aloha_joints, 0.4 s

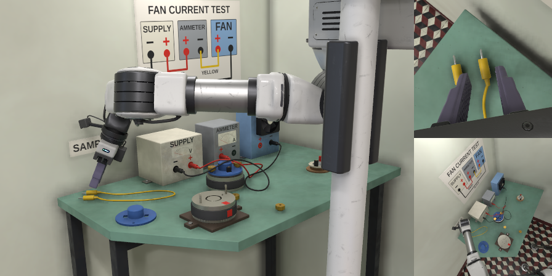R joints -54 94 103 84 110 76 91, 858 212 41, 24 34 -91, 81 -58 0, 31. Torso joints 619. Base. Camera -249 675 435, 77 -59 -24, -61 -79 -3
[-0.949, 1.644, 1.799, 1.464, 1.919, 1.322, 1.591, 0.28, 0.619, 0.000, 0.000, 0.000]

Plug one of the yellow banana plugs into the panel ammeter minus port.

[-0.928, 1.607, 1.834, 1.417, 1.954, 1.282, 1.589, 0.28, 0.619, 0.000, 0.000, 0.000]
